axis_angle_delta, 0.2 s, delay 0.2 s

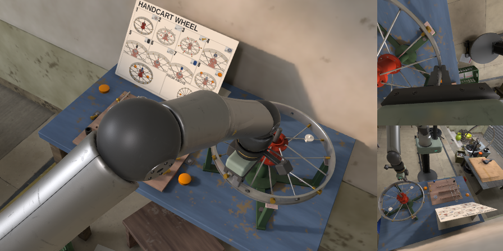R 571 -255 152, 0 1 -100, -98 17 0, 7. Camera 37 -334 916, 61 26 -75, 48 -87 9

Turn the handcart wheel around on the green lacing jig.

position: -0.4 -4.5 0.2; rotation: -0.04 0.03 1.00 13.8; gripper: 0.0
